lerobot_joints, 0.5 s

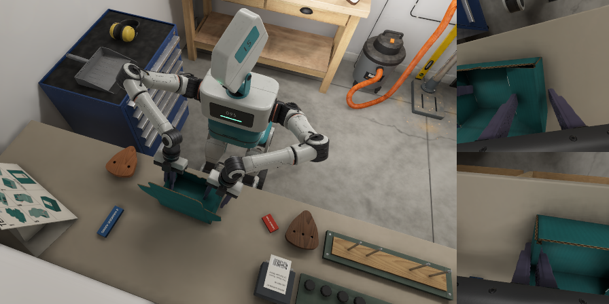R joints 136 32 -127 111 -79 62 -108, 501 -154 20, 38 -2 -92, 4 100 0, 9. L joints 123 27 -109 90 -62 71 -123, 510 57 64, 17 -24 -96, 3 97 -24, 65. Torso joints 215. Base. Camera 908 228 1151, -50 -15 -85, -33 94 3
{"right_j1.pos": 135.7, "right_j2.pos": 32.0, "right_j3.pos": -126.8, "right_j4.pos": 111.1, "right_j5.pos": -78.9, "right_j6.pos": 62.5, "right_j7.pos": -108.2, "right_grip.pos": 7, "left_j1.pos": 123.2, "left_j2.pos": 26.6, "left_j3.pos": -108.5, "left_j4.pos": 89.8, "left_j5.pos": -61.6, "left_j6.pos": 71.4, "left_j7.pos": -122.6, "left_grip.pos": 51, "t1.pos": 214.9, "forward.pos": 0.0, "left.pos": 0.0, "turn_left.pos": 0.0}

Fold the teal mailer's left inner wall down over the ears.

{"right_j1.pos": 135.2, "right_j2.pos": 31.9, "right_j3.pos": -126.9, "right_j4.pos": 110.6, "right_j5.pos": -78.4, "right_j6.pos": 62.6, "right_j7.pos": -108.7, "right_grip.pos": 0, "left_j1.pos": 128.3, "left_j2.pos": 21.3, "left_j3.pos": -116.0, "left_j4.pos": 101.5, "left_j5.pos": -77.8, "left_j6.pos": 67.2, "left_j7.pos": -107.3, "left_grip.pos": 51, "t1.pos": 214.6, "forward.pos": 0.0, "left.pos": 0.1, "turn_left.pos": 0.0}
